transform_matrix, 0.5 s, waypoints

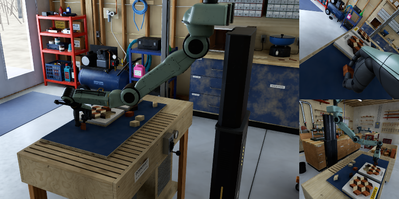R 739 24 38, -1 0 -100, 6 -100 0, 12, tips 23 34 129, 23 77 131, 8 52 80, -13 50 71. Base. Camera -304 1361 827, 39 -85 -36, -91 -41 0
matrix: 0.998 0.060 -0.008 0.739 0.060 -0.998 0.001 0.024 -0.008 -0.001 -1.000 0.038; gripper: 0.012; thumb: 0.023 0.034 0.129; index: 0.023 0.077 0.131; middle: 0.008 0.052 0.080; ring: -0.013 0.050 0.071
base: 0.000 0.000 0.000

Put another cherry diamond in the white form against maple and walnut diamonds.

matrix: 0.977 0.212 -0.004 0.731 0.212 -0.977 0.005 -0.003 -0.003 -0.005 -1.000 0.087; gripper: 0.000; thumb: 0.023 0.040 0.126; index: 0.024 0.070 0.128; middle: 0.008 0.053 0.076; ring: -0.013 0.051 0.068
